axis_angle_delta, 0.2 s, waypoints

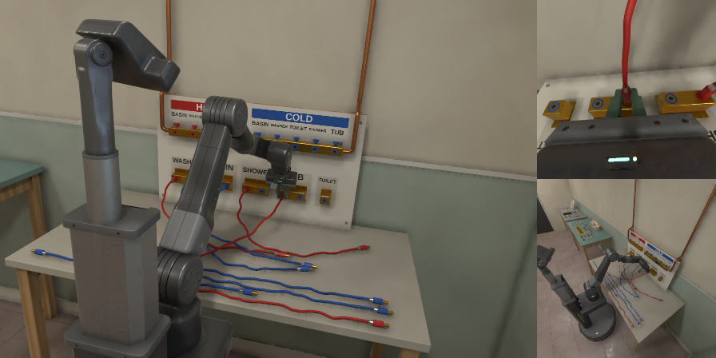R 747 -134 941, 47 0 -88, -1 100 0, 16. Base. Camera -701 -380 1531, 92 19 -34, 23 -97 6

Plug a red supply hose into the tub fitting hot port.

position: 0.5 -0.1 0.0; gripper: 0.0
base: 0.0 0.0 0.0
